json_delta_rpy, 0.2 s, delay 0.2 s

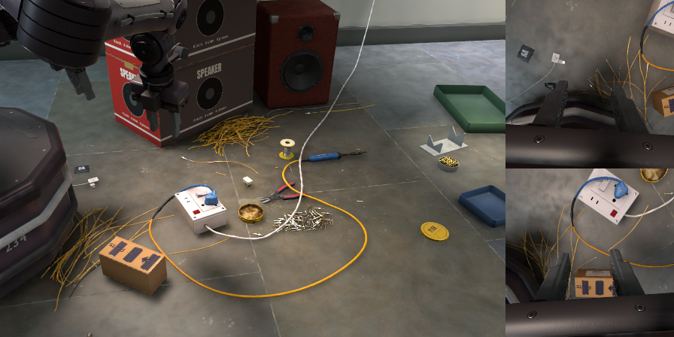R 321 -369 306, 16 9 -98, 19 -98 -6, 42. L 332 -98 315, 16 -13 -98, -25 -96 9, 47. Camera -327 -1000 798, 71 44 -56, 54 -84 3

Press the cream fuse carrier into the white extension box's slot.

{"right": {"position": {"x": 27.3, "y": -6.8, "z": -6.0}, "rotation": {"roll": 2.0, "pitch": -3.9, "yaw": 4.9}}, "left": {"position": {"x": 12.4, "y": -18.6, "z": -1.8}, "rotation": {"roll": -2.7, "pitch": -4.7, "yaw": -6.1}, "grip": 0.00}}
